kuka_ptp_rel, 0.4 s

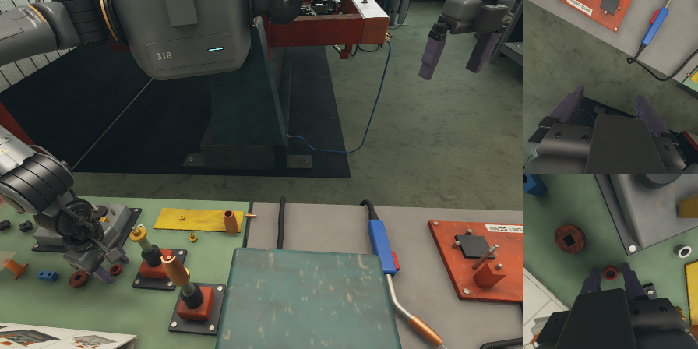R joints 96 40 -125 98 -59 0 -93, 474 -258 875, 0 0 -100, -87 50 0, 42. L joints -2 132 -2 105 -73 39 111, 375 520 1210, 0 0 -100, 0 -100 0, 94. Torso joints 455. Base. Camera 840 70 1451, -72 8 -69, 17 98 -6

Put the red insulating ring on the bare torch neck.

R: GRIP(17.1)
